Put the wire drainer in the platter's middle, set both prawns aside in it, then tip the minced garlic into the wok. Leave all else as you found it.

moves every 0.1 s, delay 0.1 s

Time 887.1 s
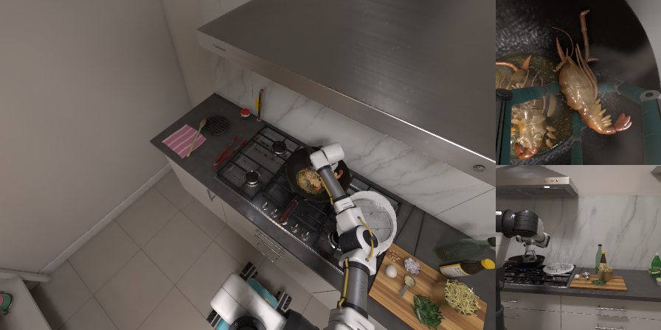C558 R604753398521595524597483480058t500463699i534522700m473513698e590685288

Rt500511498i486486496
hold
Ri486485496m508503499
hold
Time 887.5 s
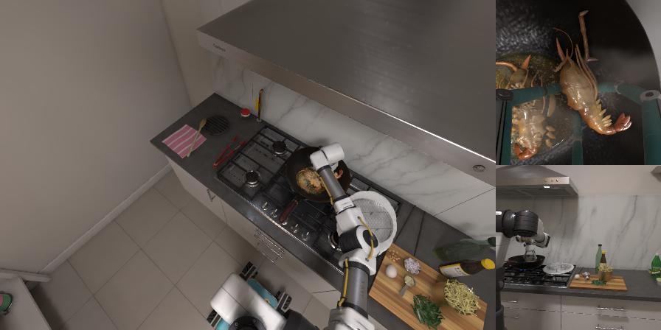C558 R604753398521595524597483480058t500464699i534521699m473514698e590685288

Ri487485496m508504499
R499495500
R498490499
R498481498m506503500e505489503
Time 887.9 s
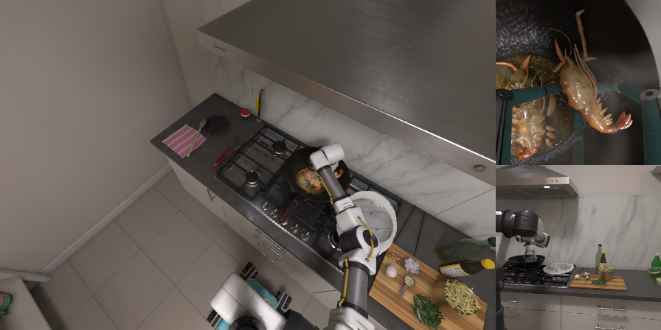C558 R604752398522595524597483480058t500464699i536520699m475516698e590685288

R497473497
R496465497t501508499m503502500
R495463496
R495466496
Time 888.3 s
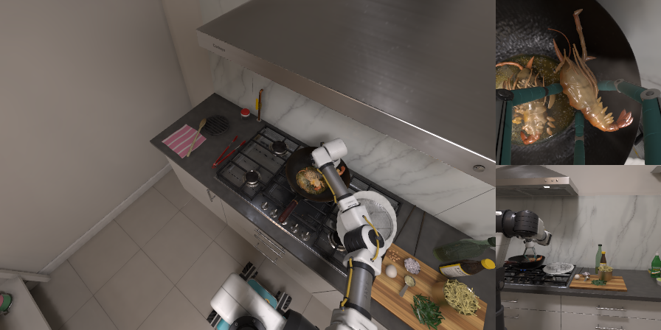C558 R604742397521595524597483480058t500465699i536519699m475516699e593681288

R496474496
R497483498
hold
hold
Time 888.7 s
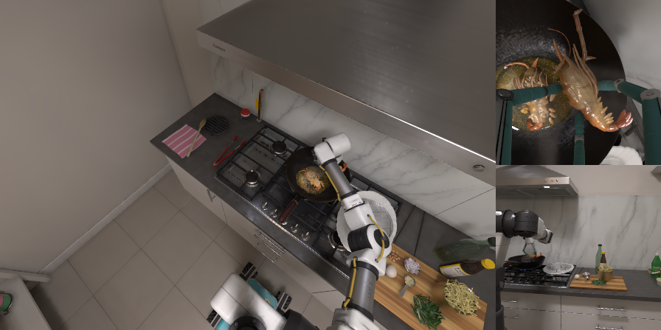C558 R603736396521595524597483480058t500465699i536519699m475517699e594678288

hold
R503491493
R508483485
R516474475500501499500
